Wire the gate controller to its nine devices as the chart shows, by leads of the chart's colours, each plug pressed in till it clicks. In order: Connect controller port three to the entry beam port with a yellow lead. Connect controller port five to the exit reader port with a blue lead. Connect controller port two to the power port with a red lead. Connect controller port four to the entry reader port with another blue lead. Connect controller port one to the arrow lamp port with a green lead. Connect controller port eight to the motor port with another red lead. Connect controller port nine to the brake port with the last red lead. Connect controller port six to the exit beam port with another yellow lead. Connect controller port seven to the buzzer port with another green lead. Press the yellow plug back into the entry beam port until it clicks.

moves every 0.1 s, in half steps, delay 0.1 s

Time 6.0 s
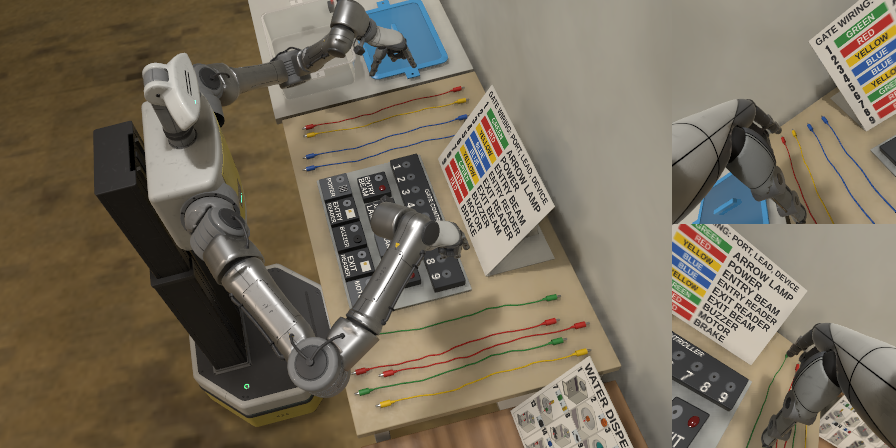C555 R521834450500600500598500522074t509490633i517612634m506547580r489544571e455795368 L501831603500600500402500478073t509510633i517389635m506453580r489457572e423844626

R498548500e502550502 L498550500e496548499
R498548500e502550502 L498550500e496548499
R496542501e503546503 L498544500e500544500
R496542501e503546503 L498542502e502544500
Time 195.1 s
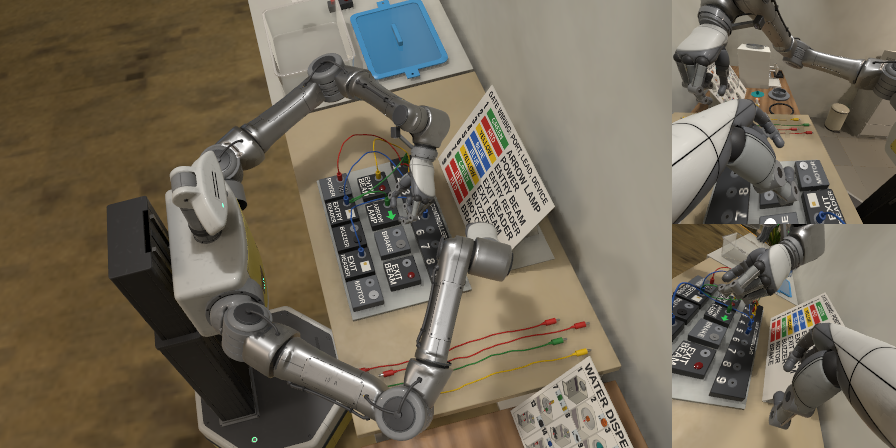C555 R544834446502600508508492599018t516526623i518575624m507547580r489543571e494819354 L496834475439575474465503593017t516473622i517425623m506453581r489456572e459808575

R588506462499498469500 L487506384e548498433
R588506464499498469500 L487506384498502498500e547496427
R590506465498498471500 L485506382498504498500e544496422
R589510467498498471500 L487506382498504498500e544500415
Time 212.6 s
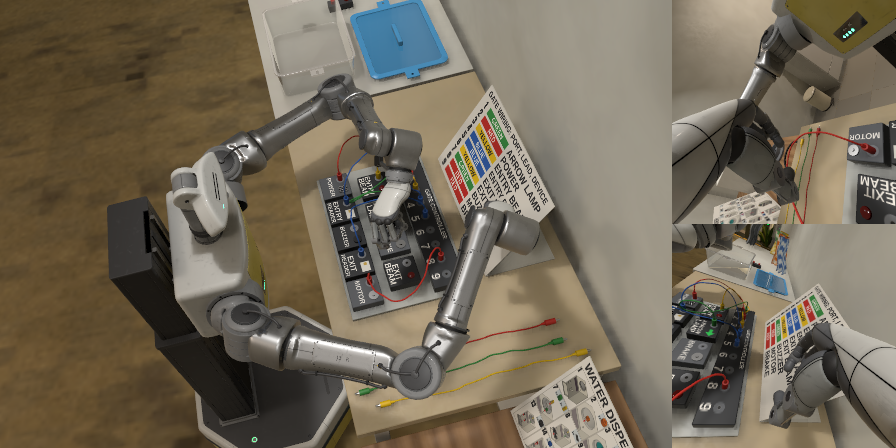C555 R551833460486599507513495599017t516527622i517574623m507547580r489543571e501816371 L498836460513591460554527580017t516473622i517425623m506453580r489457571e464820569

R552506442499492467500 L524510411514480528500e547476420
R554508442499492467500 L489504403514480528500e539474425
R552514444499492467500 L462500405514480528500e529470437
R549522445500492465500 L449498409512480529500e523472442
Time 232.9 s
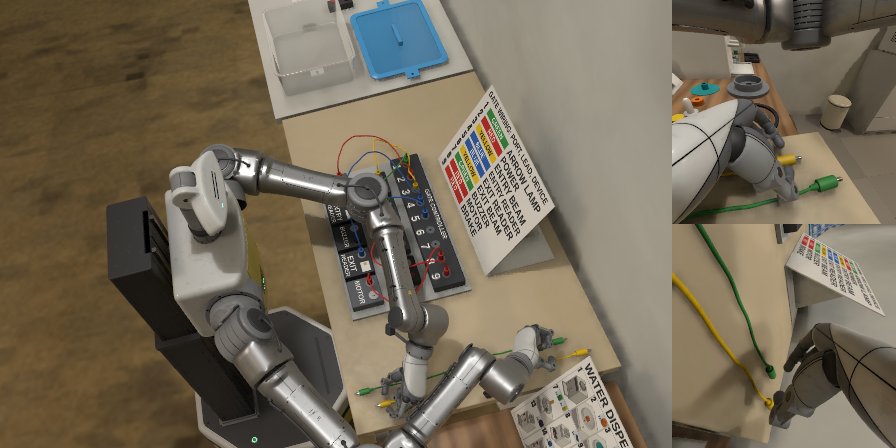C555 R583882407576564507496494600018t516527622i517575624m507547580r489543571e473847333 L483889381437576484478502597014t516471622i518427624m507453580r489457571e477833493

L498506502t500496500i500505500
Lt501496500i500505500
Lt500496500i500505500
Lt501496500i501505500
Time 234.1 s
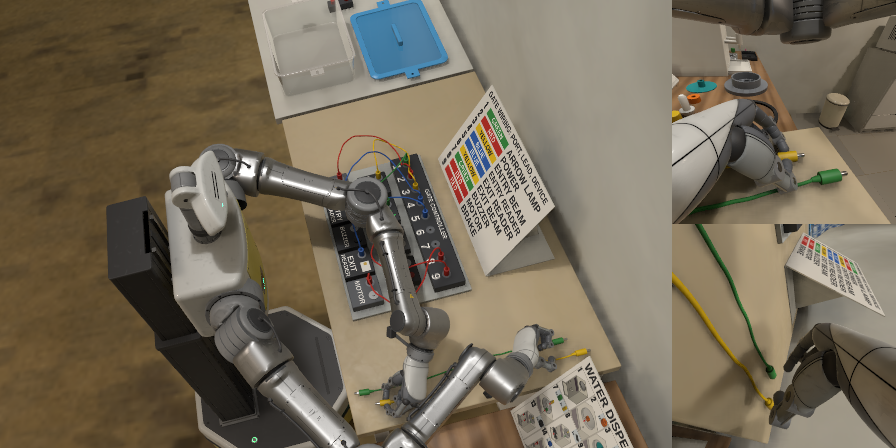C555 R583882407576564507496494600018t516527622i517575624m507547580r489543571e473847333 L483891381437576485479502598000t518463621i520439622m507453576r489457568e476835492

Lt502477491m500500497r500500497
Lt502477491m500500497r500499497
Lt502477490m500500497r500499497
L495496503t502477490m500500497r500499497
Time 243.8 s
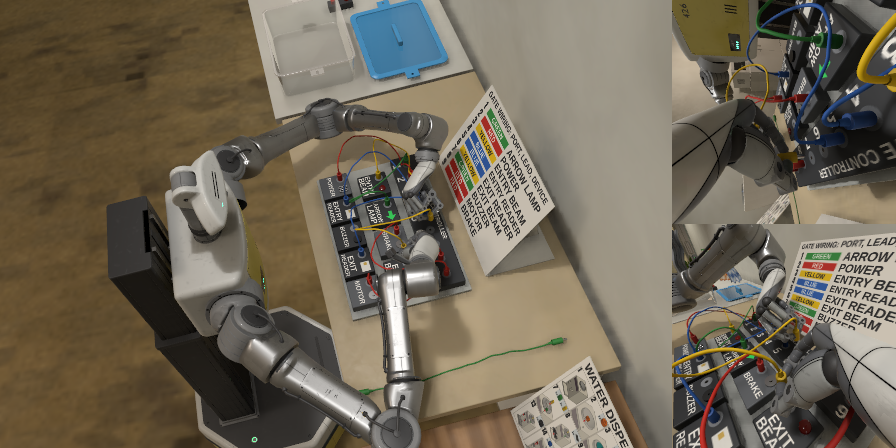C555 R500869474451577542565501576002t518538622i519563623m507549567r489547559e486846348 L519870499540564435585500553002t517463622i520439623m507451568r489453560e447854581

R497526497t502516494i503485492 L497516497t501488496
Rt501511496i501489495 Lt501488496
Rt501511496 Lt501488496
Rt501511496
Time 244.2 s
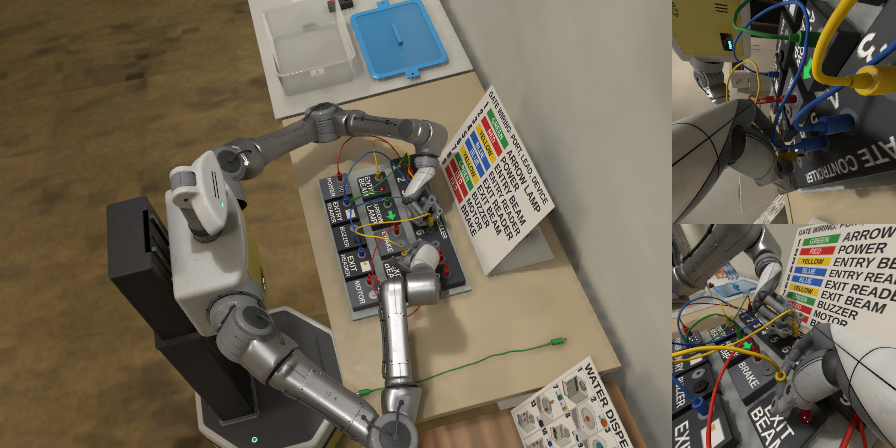C555 R500874474451576542566500575001t518538622i521563623m507549567r489547560e485848348 L519873499541564435585500553002t517463622i519439624m507451568r489453560e446855581

Rt501511496
hold
L498498498
R501500496 L499498496
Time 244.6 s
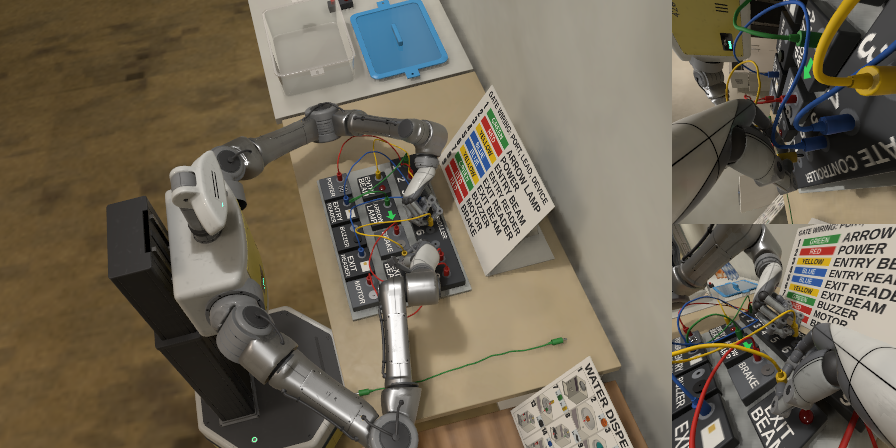C555 R500873474451577542566500575002t518538622i519563623m507549567r489547560e485848348 L519873499541565435585500553002t517463622i519439624m507451568r489453560e446855581

hold
hold
hold
hold
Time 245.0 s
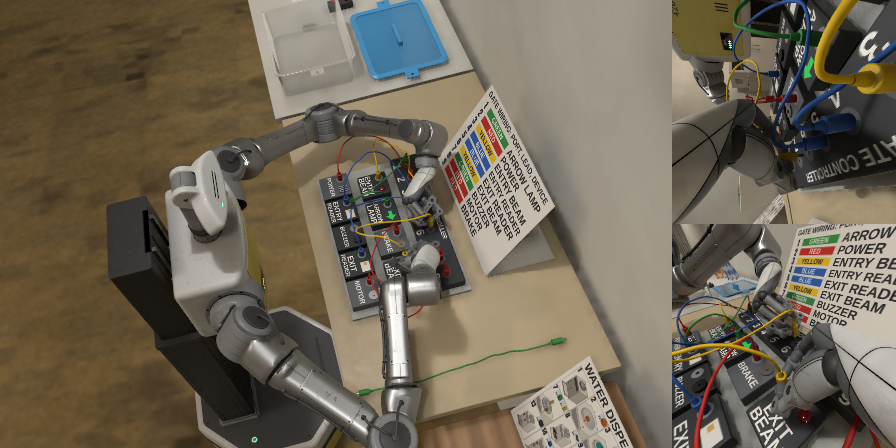C555 R500874474451577542566500575002t518538622i519563623m507549567r489547560e485848347 L519873498541565435585500553002t517463622i519439624m507451568r489453560e446855581

L498498498
hold
R498502498498500500500 L498500498498500502500
R502508498493500496500 L497506495493500505500
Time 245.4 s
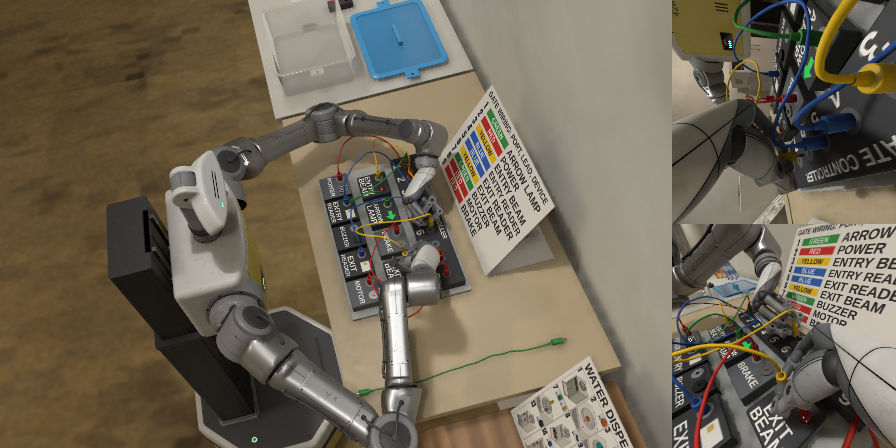C555 R500874474451577542566500575002t518538622i519563623m507549567r489547560e485848347 L519873498541565435585500553002t517463622i519439624m507451568r489453560e446855581

R504512499493500496500 L497512495490500506500
R502514498494500499500 L498512498
R498514498 L498512498
R497512497 L498510498
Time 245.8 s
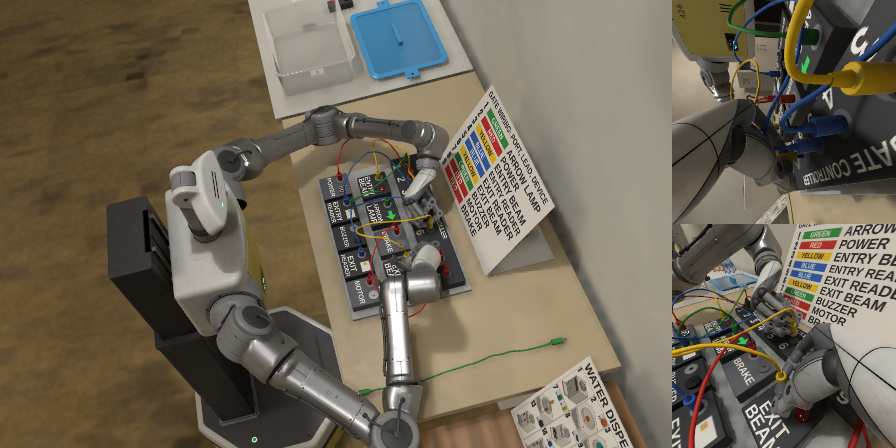C555 R501876474453579538566503575002t518538622i519563623m507549567r489547560e486849349 L519875498538563432585505553002t517463622i519439624m507451568r489453560e446858580

R498508498 L498508498
Rt501512496i502488495
Rt502515495i503486493 Lt501487495i502512494
R498502498t501517493i503484491 Lt502485495i503514493
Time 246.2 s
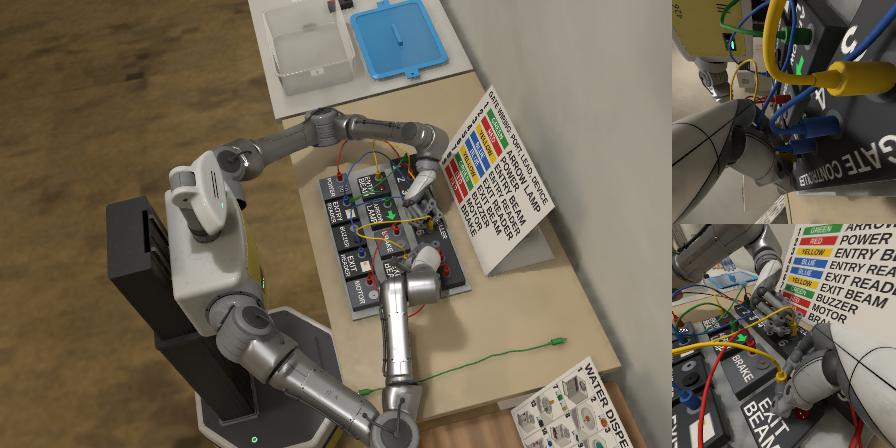C555 R501878474453579538566503575002t518538622i519563623m507549567r489547560e486849349 L518876498539562432585505553002t517463622i519439623m507451568r489453560e446858579

Rt502519492i504482490 Lt502482493i503516491
Rt502522491i504480489 Lt502480492i504518489
R498504498t503524489i505478487 L498504498t502477490i502522486
R498510498t503524489 L500508498t503476489
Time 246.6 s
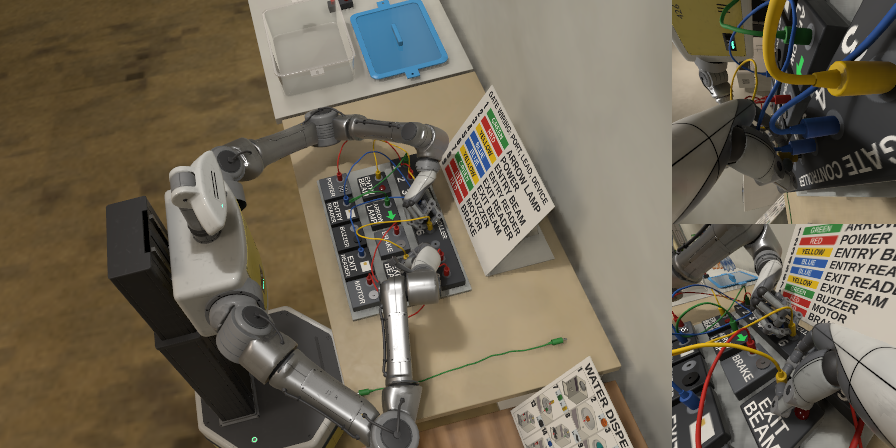C555 R501878474453579538566503575001t518538622i519562623m507549567r489547560e486849349 L518876498539563432585505553001t518462622i521439623m507451568r489453560e445859579

R498514500t503524489 L498512498t502478491i503520488
R498516498t503524490 L498514498t502476489i504522486e503502497
R498518498t503524490 L498516498t503476489e502500498
R498520498t503524490 L498518498t503476489
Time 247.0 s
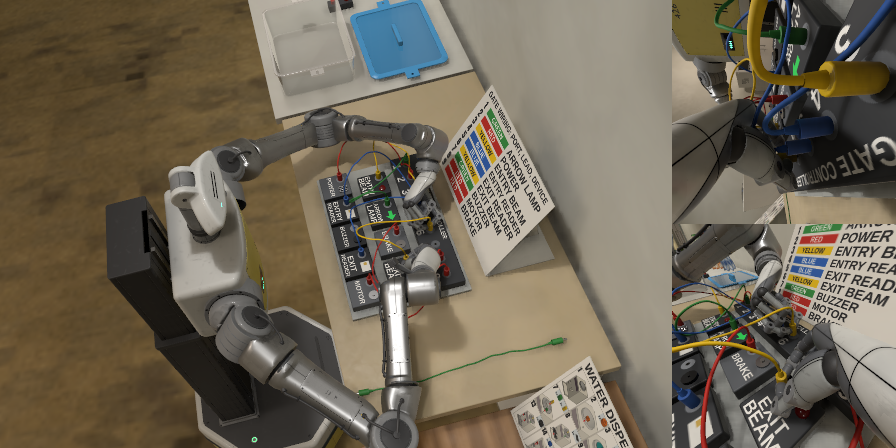C555 R501879474453579539566503575001t518538622i519562623m507549567r489547560e485850349 L518878498539562432585505553001t518462622i520439623m507451568r489453560e445859579

R498516498t503524489 L498514498t503476490
Rt503524489 L498512498502500502500t502476490i504522487
Rt503524490 Lt502476490
Rt503524490 Lt502476490
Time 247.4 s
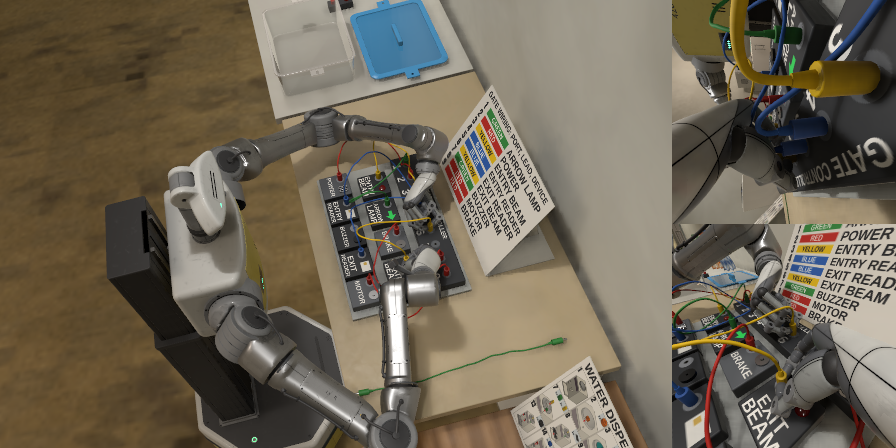C555 R501880474453579539566502575002t518538622i519562623m507549567r489547560e485851349 L518879498539563432585505553001t518463622i519439623m507451568r489453560e446858579

Rt503524490 Lt503476490
R498512498t502521491i504481489m500500501r500499501 L498510498t502479491i504519489m500500501r500501501
R498510498t500509496i501493495m500499506r500498505 L498508498t500491496i501507495m500501505r500502504
R498508498t499495500i499507500m500497509r500499507 L498506498t499505500i499492500m500502510r500503509
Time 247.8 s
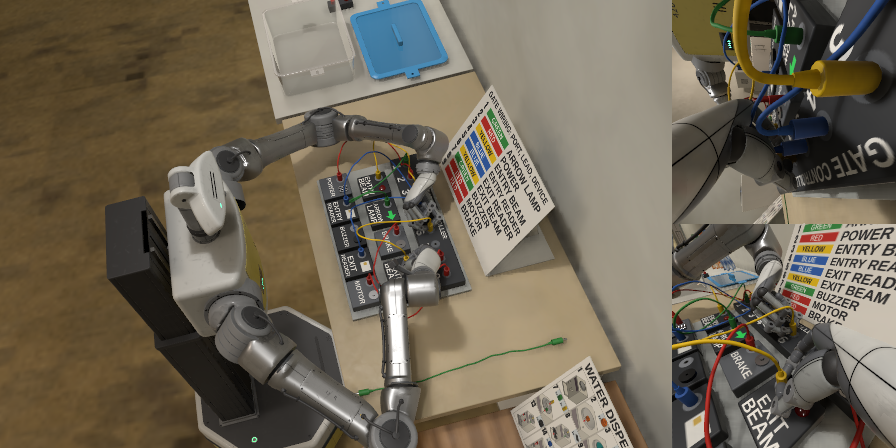C555 R501880474453579539566502575002t518538622i519562623m507549567r489547560e485851349 L518879498539563432585505553001t518463622i519439623m507451568r489453560e446858579

R498506498t498489501i498512501m499499508r500498509 L498504498t498510501i498486501m500501507r500501507
Rt498488501i498513502r500498508 Lt498511501i498485502r500501506
R496496499i499508501m500500502r500498507 L497494497i499491501m500500502r500501503
R496496499i499505501m500500502 L497494497t500502500i500498500m500500504
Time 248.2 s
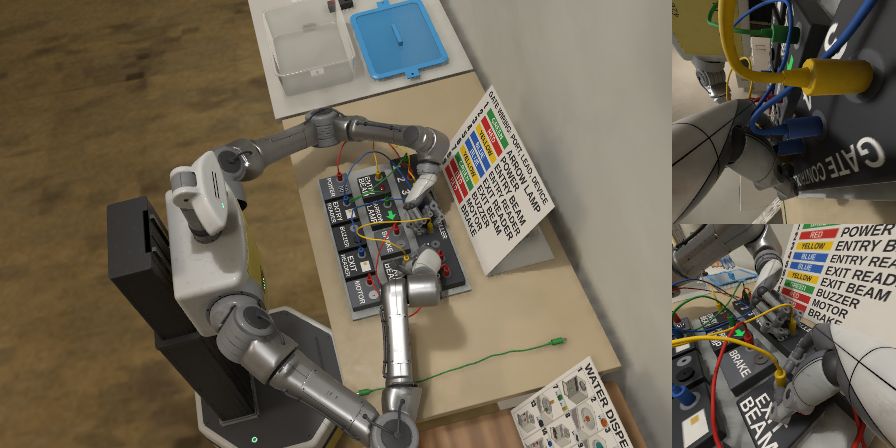C555 R501881474453579538566503575016t516528622i518573623m506547577r489543571e485851349 L519880498538563432585506553017t516472622i517425624m507453576r489456570e445859580

Rt500500501m500500503 L498496498i500501500
R506486493t500501500i500500501 L494484507r500500501
R518468482i500499500r500500499 L485462523i500501500
R529448472i500498500m500500501r500501499 L475436537
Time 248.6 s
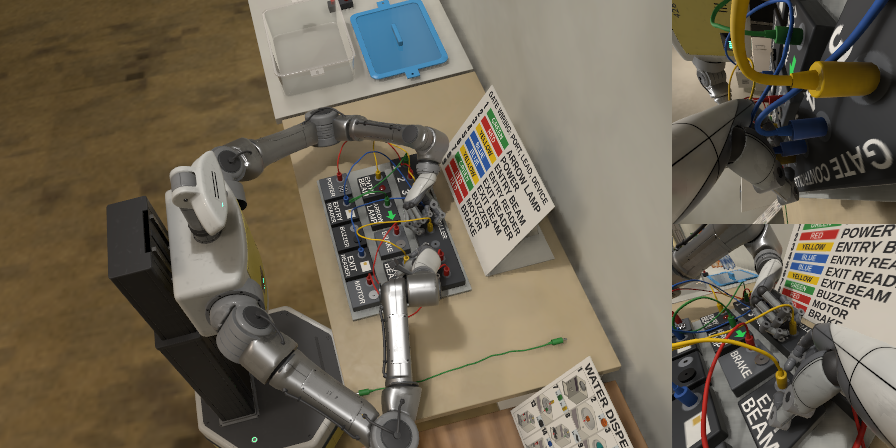C555 R502879473453579538566503575019t516526622i517576624m507547580r489543574e485848348 L518877499538563432585506553018t516473622i517425624m507453580r489457571e444857581

R534434467r500501498 L470416541
R536420467501498496500 L472400533501498504500e496446528
R533416471498496491500 L478390518507492516500e508432520
R528412476495492485500r500500499 L482386496511488525500e521424509
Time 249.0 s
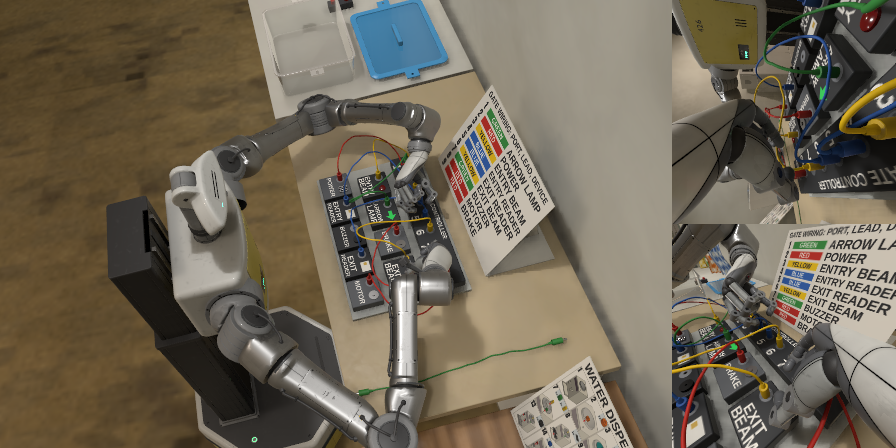C555 R509867468453580538566502575018t516527622i517575624m507547580r489544572e486840345 L513862507538564433584506554017t516473622i517425624m507453580r489457572e441850587

R521408480495488476500 L487388477512486527500e532424495
R516408483494486472500 L485398456512484527500e536430486
R518408484492486470500 L478414432512484529500e540438476
R528416477492486470500 L471442409512484529500e539450472
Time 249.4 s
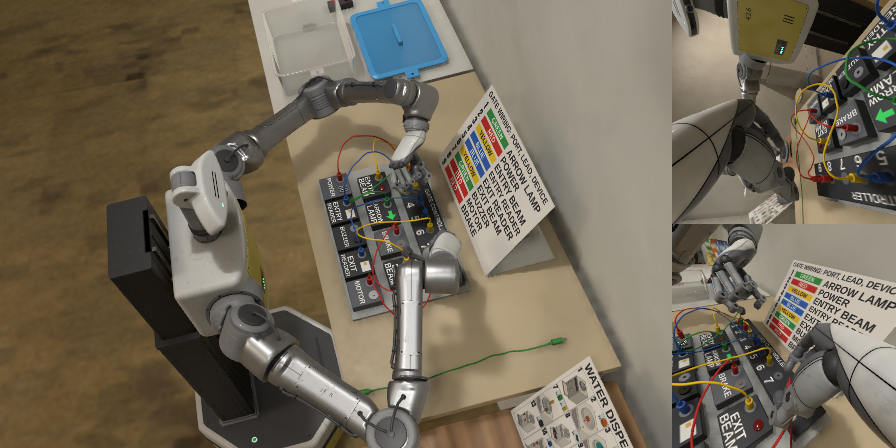C555 R514849463464587532560495580018t516527622i517575624m507547580r489544571e487827344 L510840503532576443576516563017t516473622i517425624m507453580r489457572e447834588

R542428468492488470500 L468468396510482529500e538462468
R554448459494486470500 L468488388510482529500e542474458
R566470453494486470500 L466500388510484527500e543476454
R571490448492486470500 L466504388510484527500
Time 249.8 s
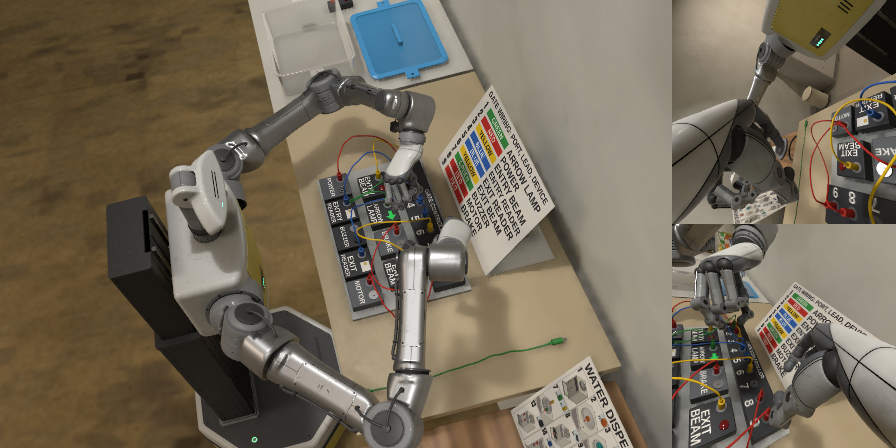C555 R525833456483595524548486587018t516527622i517575624m507547580r489544571e488817344 L502832481519587455561526575017t516473622i517425624m507453580r489457572e457822579

R571500446492488470500 L466506388512482527500
R571504446492488470500 L466504388510482529500
R571508446493488468500 L466504388510482529500e546472432
R571506448493486468500 L466504388510482527500e543466428
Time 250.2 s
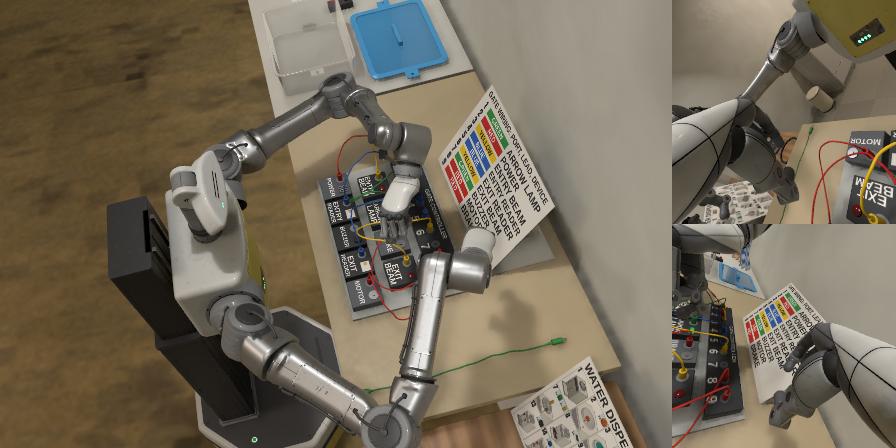C555 R539833447499598519538482591018t516527622i517575624m507547580r489544571e487818343 L496833462507593464547529583017t516473622i517425624m507453580r489457572e464818570

R569506448494486470500e500508500 L466506388510484527500e539468425
R569508448494486470500 L466506388510484527500
R571510448493488468500 L468504388510482527500
R569520450493488468500 L466508388510482527500
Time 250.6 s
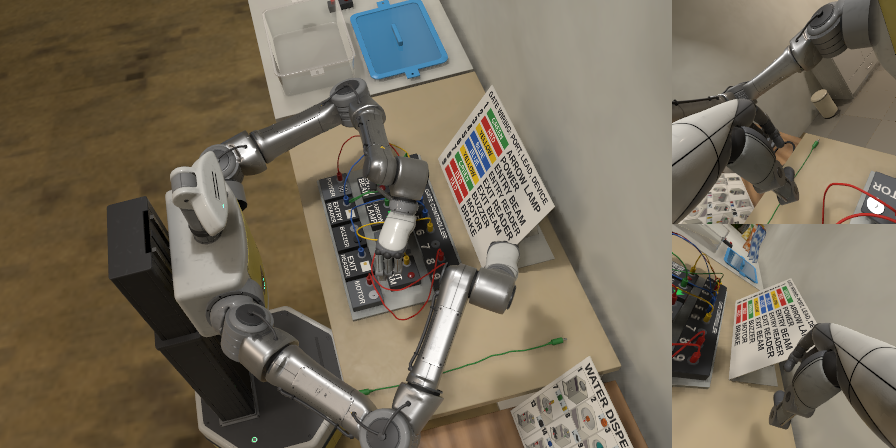C555 R558835434521596516522480595018t516527622i517575624m507547580r489544571e486820342 L488834436489596473529529591017t516473622i517425624m507453580r489457572e474808549

R566528451493488468500 L467512390510482527500
R559544456492488470500 L468522395510482527500e523488407
R552558460492488470500 L469538399510482527500e518494412
R542572466492488470500 L473558410510482529500e514510421
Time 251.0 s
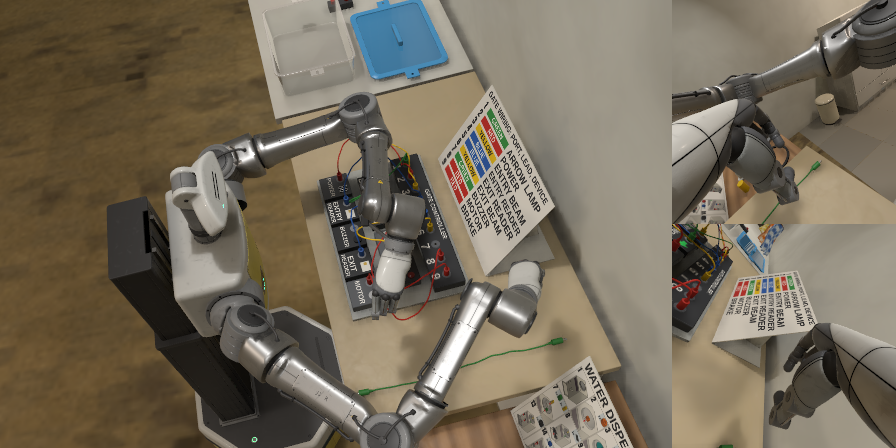C555 R571841426538591514510481598018t516527622i517575624m507547580r489544571e485824341 L482837417475594479513525596017t516473622i517425624m507453580r489457572e478805535

R535580473493486468500 L478578423510482529500e512532429
R528586477493486468500 L483592437510482527500
R525588481493488468500 L487602450510482527500
R525588481492488470500 L485608458510482527500
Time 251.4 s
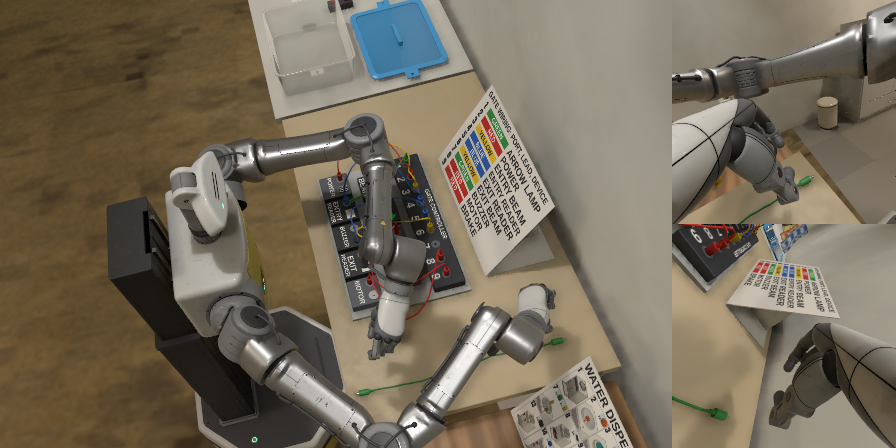C555 R580857419556581515497485599018t516527622i517575624m507547580r489544571e483834340 L477851400457589483497517598017t516473622i517425624m507453580r489457572e480808519

R524588483492488470500 L486610460510482527500e502564455
R523584487494488472500 L485604466511484525500
R523578491495490476500e500546518 L482596471510486521500
R519562498497494485500 L480578481505488513500
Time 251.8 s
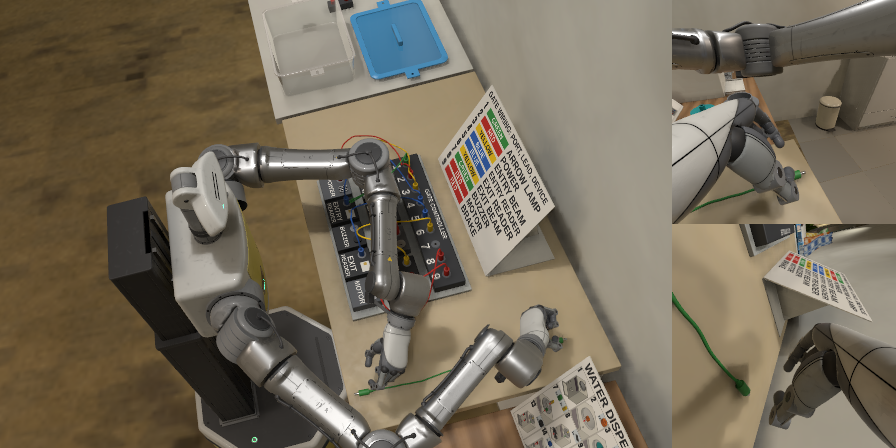C555 R586875416571569517485491599018t516527622i517575624m507547580r489544571e480846340 L473873392442580485483506598017t516473622i517425624m507453580r489457572e481820509

R514544503 L480558489
R507526504 L484534496500498500500
R503510503 L492514500
hold
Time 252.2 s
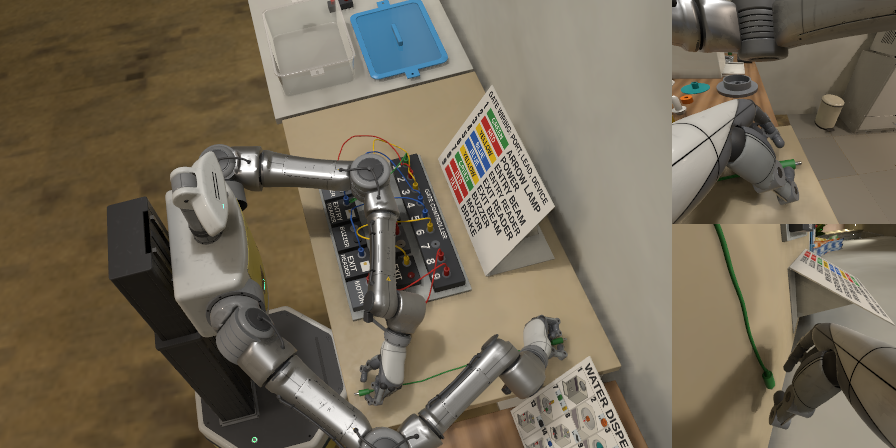C555 R590886416575564518482494598018t516527622i517575624m507547580r489544571e481851343 L470886389437576484478502597017t516473622i517425624m507453580r489457572e480828505

hold
hold
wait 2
R495496503 L497500503
hold
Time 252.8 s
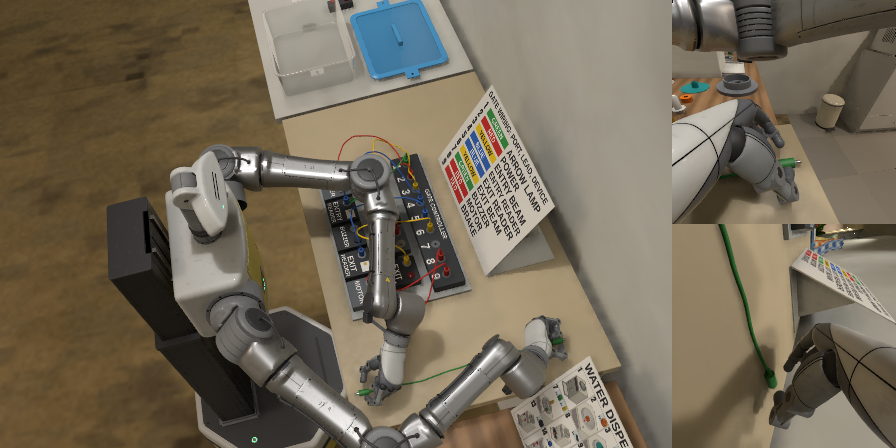C555 R590886416575564518482494598018t516527622i517575624m507547580r489544571e481851343 L470886389438577484477502597017t516473622i517425624m507453580r489457572e480828505

hold
L498498502
hold
R498500502t500501501i500498500 L496500501t500498500i500502500
R500512502500496500500t501504501i501495500 L496512499500506500500t501495500i501505500
R500524502500494500500t501505500i501495500 L497526497500510500500t501495500i501505500
